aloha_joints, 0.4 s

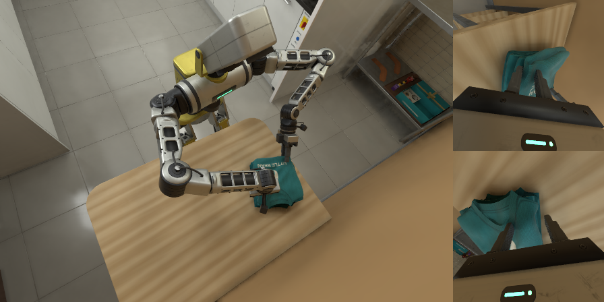R joints 107 28 -111 93 -75 65 -90, 490 -68 892, 11 19 -98, -49 -85 -22, 63. L joints 100 59 -113 135 -137 49 154, 434 130 883, 60 -36 -71, 61 -36 70, 26. Torso joints 326. Base. Camera 499 -403 1768, -25 34 -91, 61 78 12
[1.743, 1.037, -1.966, 2.349, -2.390, 0.854, 2.688, 0.23, 1.873, 0.481, -1.933, 1.617, -1.309, 1.130, -1.563, 0.58, 0.326, 0.000, 0.000, 0.000]

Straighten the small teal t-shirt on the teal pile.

[1.756, 1.041, -1.957, 2.355, -2.367, 0.862, 2.678, 0.23, 1.874, 0.482, -1.933, 1.618, -1.309, 1.130, -1.563, 0.57, 0.326, 0.000, 0.000, 0.000]
